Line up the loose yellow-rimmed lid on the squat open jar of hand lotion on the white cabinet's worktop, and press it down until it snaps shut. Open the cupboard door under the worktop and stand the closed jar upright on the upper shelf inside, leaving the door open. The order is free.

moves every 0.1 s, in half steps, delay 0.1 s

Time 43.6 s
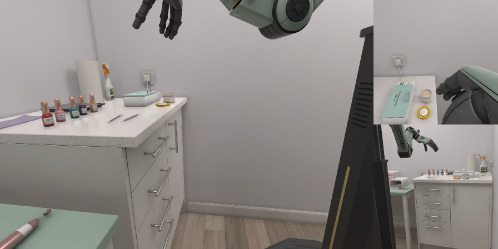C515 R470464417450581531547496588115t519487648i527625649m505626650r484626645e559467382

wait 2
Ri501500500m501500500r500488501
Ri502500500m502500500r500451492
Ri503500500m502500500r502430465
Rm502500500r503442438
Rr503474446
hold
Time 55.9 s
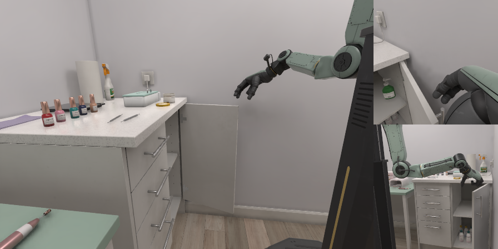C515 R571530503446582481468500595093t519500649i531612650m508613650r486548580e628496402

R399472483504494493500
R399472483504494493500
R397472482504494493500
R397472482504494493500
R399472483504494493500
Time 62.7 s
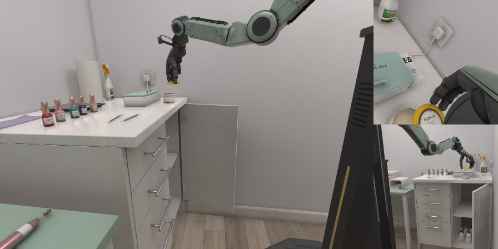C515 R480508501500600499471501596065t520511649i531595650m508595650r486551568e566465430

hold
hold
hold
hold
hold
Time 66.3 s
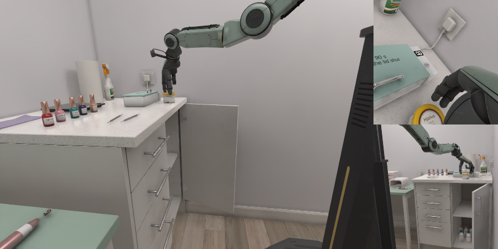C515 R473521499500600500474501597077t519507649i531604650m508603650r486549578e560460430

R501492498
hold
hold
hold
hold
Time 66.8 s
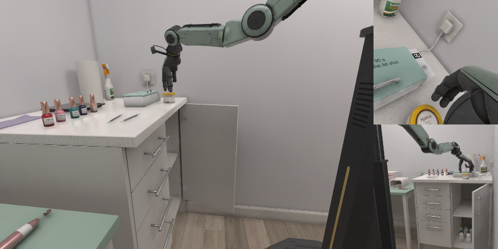C515 R473518498500600499474501597076t519508649i531604650m508604650r486549579e561461430

R502498501
R499498502502500501500
hold
R500500500
hold
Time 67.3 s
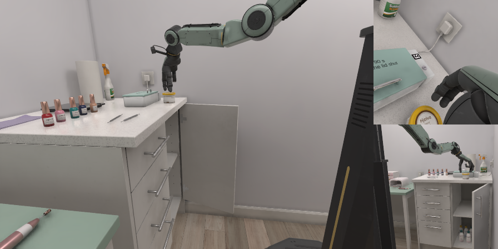C515 R473518498500600500474500597076t519508649i531604650m508604650r486549579e561461430

hold
Rt500503500i500498500m500496500
Rt500507500i500494500m500493500
Rt500510500i500491500m500490500
Rt500511500i500490500m500490500
Rt500510500i500490500m500489500
Rt500510500i500489500m500495500
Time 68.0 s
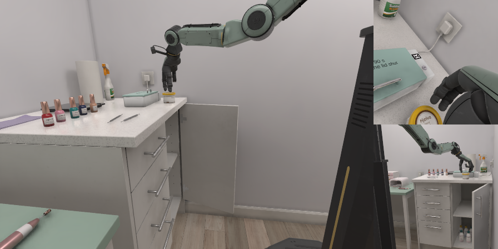C515 R473518498500600500474500597057t520518649i531595650m508593650r486549579e561461430

Rt500508500i500494500m500495500
Rt500503500i500496500m500496500
Rt500499500i500498500m500499500
Rt500504499i499495499m500497499r500500499
R501502498t500501500i500499500m500499500r500499500
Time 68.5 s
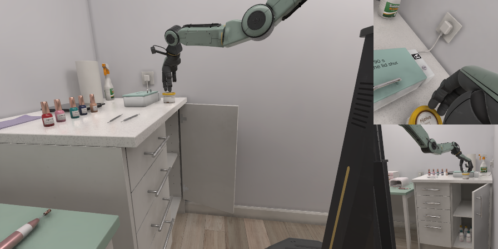C515 R473518498500600500474500597038t520527649i531584650m508585650r486549579e561461430

R501510498t500501500
R500516500i500502500r500500501
R502516501
R502520501
R502526501
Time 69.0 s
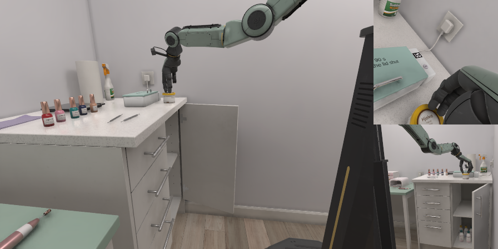C515 R473519498500600500474500597036t519528649i531583650m508584650r486548580e561461430

R503532499498500499500
R503540499t500501500
R501544498
Ri501503501
Rt501503500m500502501
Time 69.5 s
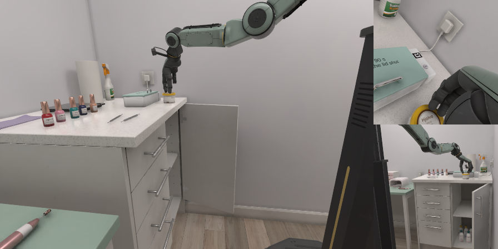C515 R473520498498600500474500597036t519527648i530582649m508583649r486548580e561460430

Ri500501501m500500501r500500499
R504544497t501507499i500499500m500498500r500500497
Rt501510499i500498500m500497500r500500496
Rt501509499
R504522497t501506499i500501500m500501500
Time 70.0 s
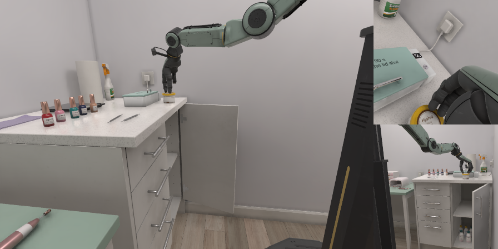C515 R473520499498600500474499597036t519527648i530582649m508582649r486548577e561460430

R503480499t501492501i501513501m500514501r500500501
R502460501499500502500t500476501i500524501m500526501r500500503
R504466502499502515500t500471500i500527500m500527500r500500504
R513490497497504523500t500480499
R514500498495506529500i500507499r500500501
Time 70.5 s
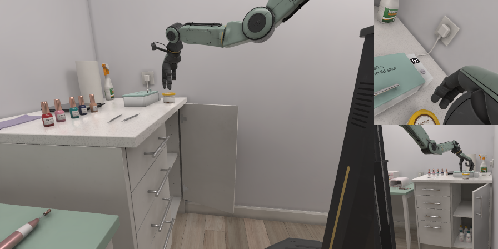C515 R473515499495600499475500597077t519508649i531605651m508605650r486548579e564463429

R510504503494506530500m500503500
R507508504493506532500
R508506502493508532500
R512504499495508533500
R512504499494506535500
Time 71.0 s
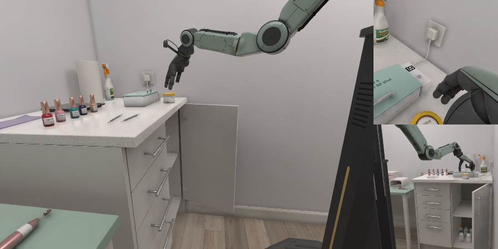C515 R474515499466594494481499598094t519499648i531612650m508613650r486548580e576474427

R511506501494506535500
R508512502495508533500
R504524500494506530500
R503538499495504522500
R500552500498504513500
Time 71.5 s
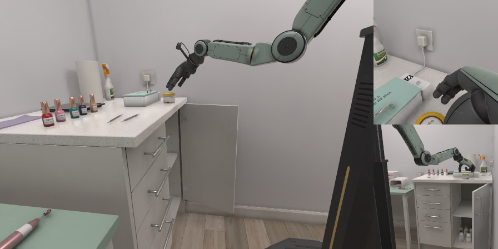C515 R475517498438578492487500599094t519499648i531612650m508613650r486548580e588482423

R496552500499502506500
R496544498
R498528499
R500512500
hold
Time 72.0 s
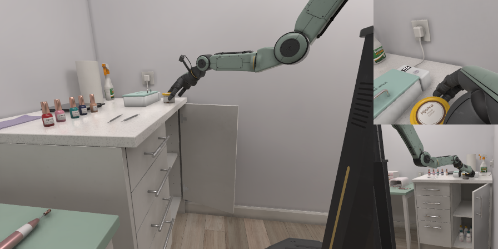C515 R475529498433574492489500599094t519499648i531612650m508613650r486548580e589483422

hold
Rt500505500i500496500m500496500
Rt500508500i500493500m500493500
Rt500511500i500490500m500490500
Rt500511500i500490500m500490500
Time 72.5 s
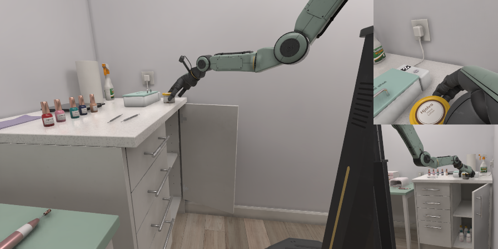C515 R475529498433574493489500599086t519504648i530609650m508609650r486548580e589483423

Rt500511500i500489500m500489500
Rt500511500i500489500m500489500
Rt500510500i500489500m500489500
Rt500498500i500499500m500498500
Rt500506499i500498499r500500498
